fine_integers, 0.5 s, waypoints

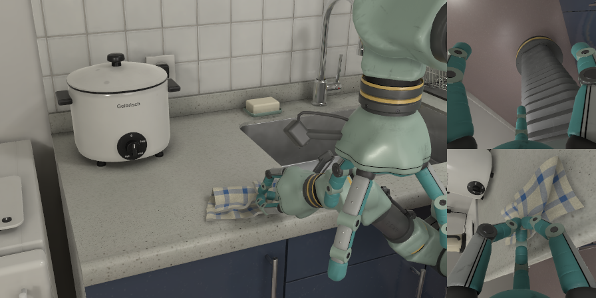R 383 -426 896, 21 -86 -46, -11 44 -89, 0, tips 0 -7 147, 7 3 146, -7 4 147. L 452 -21 1075, 0 0 -100, 0 -100 0, 142, tips 0 82 147, 71 -41 147, -71 -41 147. Camera 784 371 1398, -33 -85 -41, -93 37 0
38330,-42582,89622,-3053,25616,-15634,0,0,-687,14680,733,283,14637,-677,382,14679,45190,-2129,107504,-31408,5,25,14210,0,8202,14656,7110,-4105,14652,-7109,-4105,14653

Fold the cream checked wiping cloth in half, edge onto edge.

38283,-42469,88192,-2725,26194,-15129,4514,0,2408,12364,-2918,-1613,11052,2987,-1699,11015,45194,-2121,107517,-31411,0,9,14210,0,8202,14656,7110,-4105,14652,-7109,-4105,14653
